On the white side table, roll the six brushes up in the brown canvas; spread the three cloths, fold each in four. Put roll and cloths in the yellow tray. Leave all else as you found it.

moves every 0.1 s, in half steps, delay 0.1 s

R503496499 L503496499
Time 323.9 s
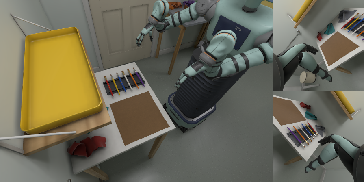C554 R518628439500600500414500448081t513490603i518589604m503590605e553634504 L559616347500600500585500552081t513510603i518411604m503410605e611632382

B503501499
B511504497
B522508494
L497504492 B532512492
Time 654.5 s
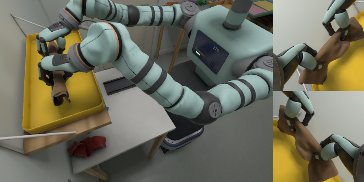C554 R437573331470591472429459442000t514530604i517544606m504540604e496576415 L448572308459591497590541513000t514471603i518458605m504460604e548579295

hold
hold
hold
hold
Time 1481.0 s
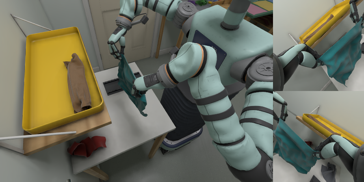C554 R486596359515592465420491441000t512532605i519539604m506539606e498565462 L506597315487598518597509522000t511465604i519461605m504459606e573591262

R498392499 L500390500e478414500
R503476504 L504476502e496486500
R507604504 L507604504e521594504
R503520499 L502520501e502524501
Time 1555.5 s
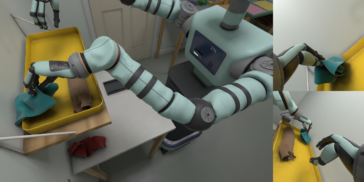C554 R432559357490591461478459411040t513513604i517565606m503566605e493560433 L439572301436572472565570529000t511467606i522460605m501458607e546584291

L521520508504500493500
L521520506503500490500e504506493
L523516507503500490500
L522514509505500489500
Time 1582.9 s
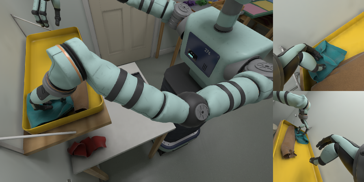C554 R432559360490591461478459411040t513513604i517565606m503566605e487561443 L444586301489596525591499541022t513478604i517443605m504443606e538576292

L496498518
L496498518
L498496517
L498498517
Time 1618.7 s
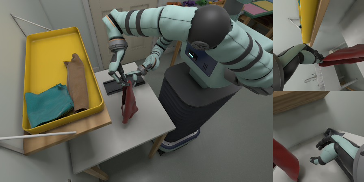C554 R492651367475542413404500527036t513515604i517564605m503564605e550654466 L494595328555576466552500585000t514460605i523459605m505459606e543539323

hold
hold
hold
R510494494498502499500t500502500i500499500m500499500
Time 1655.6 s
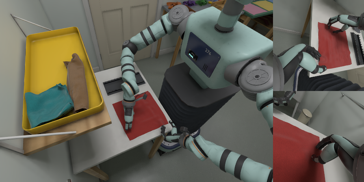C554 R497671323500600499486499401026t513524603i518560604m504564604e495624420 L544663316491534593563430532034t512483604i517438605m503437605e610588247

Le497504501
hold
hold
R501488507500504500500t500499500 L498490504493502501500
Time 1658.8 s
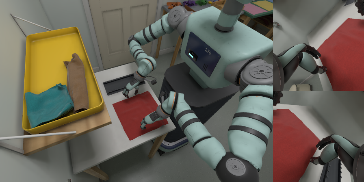C554 R498663362501600496411499455037t513515604i518564605m504565605e502632446 L520663317499600503589500545037t512485604i517436605m503436605e568598259

hold
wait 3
R503498499
hold
hold
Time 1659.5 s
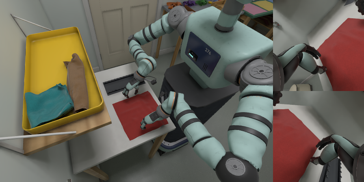C554 R498663362501600497411500455037t513515604i518564605m504565605e502632446 L520663317499600503589500545037t512485604i517436605m503436605e568598259

R504502502 L502502501
R504506500 L504506502
R505510498 L506510501
R505514498 L506514501
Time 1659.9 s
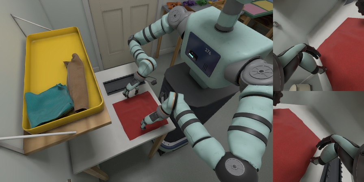C554 R499664362501600497411500455037t513515604i518564605m504565605e502632446 L521664317499600503589500545037t512485604i517436605m503436605e568599259

R505514498501502498500 L504516500
R504512500 L503514499499502502500
R504512500 L502512501
R502512501 L504512502500500500500
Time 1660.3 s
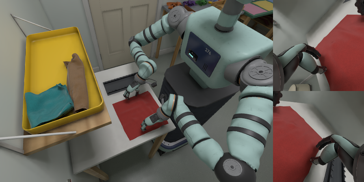C554 R499668362502600497410501456037t513515604i518564605m504565605e503634446 L521668317498600503590500544037t512485604i517436605m503436605e569602259

R502512501 L502512501
R502512501 L502512501
R502512501 L502510501
R502510501 L502510501
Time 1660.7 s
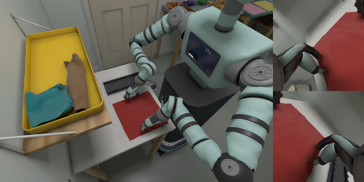C554 R500671362502600497410501456037t513515604i518564605m504565605e504635446 L521671317498600503590500544037t512485604i517436605m503436605e569604260

R502506501 L502506501
R502504501 L502504501
hold
hold
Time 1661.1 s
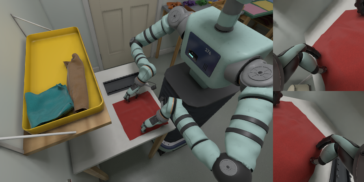C554 R500673362502600497410501456037t513515604i518564605m504565605e505636447 L521673317498600503590500544037t512485604i517436605m503436605e569605260

hold
R502498501
R502500501 L502498501
R502502501 L502500501
R502502501
R502504501m499500501 L501500503
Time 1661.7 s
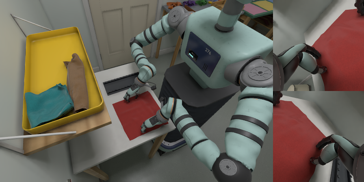C554 R500674362502600497410500456037t513515604i518564605m504564604e505636447 L521674317498600503590500544037t512485604i517436605m503436605e569606260

R502504501500500500500
Rt500505500i500495500m500496501 Lt500495500i500505500m500504500
R502502501 L500500500
Ri500495500m500496501 Lm500504500
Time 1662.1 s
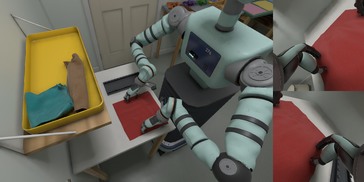C554 R500674362501600497410500456034t513516604i518562605m503563605e505636447 L521674317498600503590500544033t512484604i517439605m503437605e569606260

Rt500504500i500495500m500496500 L502502501t500496500i500504500m500504500
Rt500504500i500495500m500496500 Lt500496500i500504500m500504500
Ri500495500m500496501 L502500501i500504500m500504501
Rt500504500i500494500m500496501 Lt501496500i500505500m500504501
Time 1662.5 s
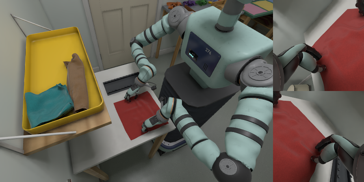C554 R500674362501600497410500456024t513520604i518557605m504558605e505636447 L521674317498600503590500544025t512480604i517444605m503442605e569606260

Rt500504500i500494500m500496501 Lt500496500i500505500m500504500
Rt500504500i500494500m500496501 Lt500496500i500505500m500504500
Rt500504500i500494500m500496501 Lt500496500i500505500m500504500
Rt500504500i500494500m500496500 Lt500496500i500505500m500504501
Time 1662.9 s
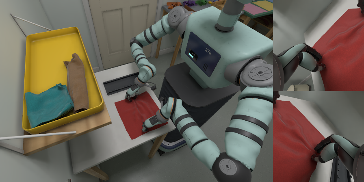C554 R500674361501600497410500456015t513524604i518550606m504552605e505636447 L521674317498600503590500544016t512476604i517449605m503447605e569606260

R502500501t500505500i500493499m500496500 Lt500495500i500505500m500504501
R502502501t500505500i500493499m500496500 Lt500495500i500505500m500504500
Rt500505500i500494499m500496500 Lt500495500i500506500m500505500
Rt500506500i500495499m500496501 Lt500495500i500506499m500505500
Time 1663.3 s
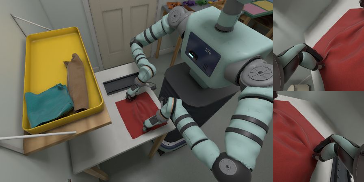C554 R500674361502600497410500456005t513528605i518544606m504547605e505636447 L521674317498600503590500544007t512472605i517454606m504452605e569606260

Rt500506500i500495499m500496501 Lt500494499i500507498m500505500
Rt500502499m500495500 Lt500493499i500507498m500505500
Rm500495500 Lt500497499i500502499m500506499
R501502503t500507498m500499499 Lt501493498i500503499m500502499
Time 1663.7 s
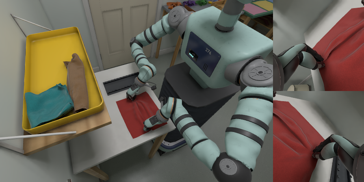C554 R500674361502600497410500456000t513529605i518541605m504542605e505636446 L521674317498600503590500544003t512472606i518457606m503456606e569606260

Rt501515496i499493497m500499498 Lt501485496i499508497m500504498
Rt502521493i498489495m500497497 Lt502479492i499510495m501505497
R502502501t502523491i498488494 Lt502477492i498511495
Rt502519493 Li498511495m501507497
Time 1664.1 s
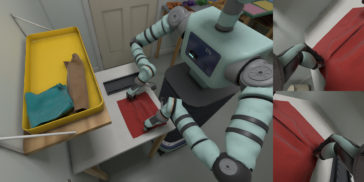C554 R500674362502600497410500456000t512533604i518536603m503542604e505636447 L521674317498600503590500544000t513471605i519461605m504458605e569606260

Rm501495498 L500500500i497508496
hold
R501502503 L502500501i500507496
hold
L502502501
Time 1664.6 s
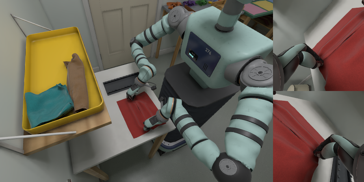C554 R500674362502600497410500456000t510536604i516538604m504541604e505636447 L521674317498600503590500544000t510467604i516464603m504458605e569606260

hold
hold
hold
hold
L502500501
hold
hold
L502502501
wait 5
L502500501
hold
hold
R502500501 L500496500501502498500
R502494501499500497500 L500492500504504497500
R501488503498500495500 L498488499504504497500
R503482504499500493500 L498482499504504497500
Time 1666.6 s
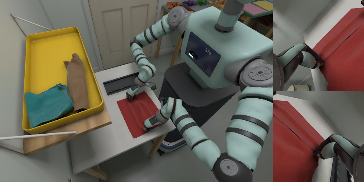C554 R500674362502600497410501456000t509536604i516538604m504541605e505636447 L521673317499600504590499543000t510466604i516464603m504458606e570605260

R504478502500500491500 L501478498505506494500
R504476502500500491500 L501478498506506492500
R504476502502500492500 L500476500505504494500
R502474501504500491500 L500476500506504492500
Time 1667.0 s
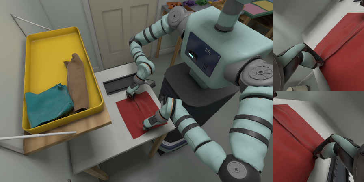C554 R500670362509600496410506456000t509536604i516538604m504542605e504634447 L521669317504600508592493539000t510466604i516464603m504458606e570600258

R502474501505500489500 L500474500507502490500
R502472501504500487500i500492496 L500472500506500487500
R502466501505500485500 L500468500505500485500
R501464503509500482500t505512495i500494498m500496498 L500464500509500482500
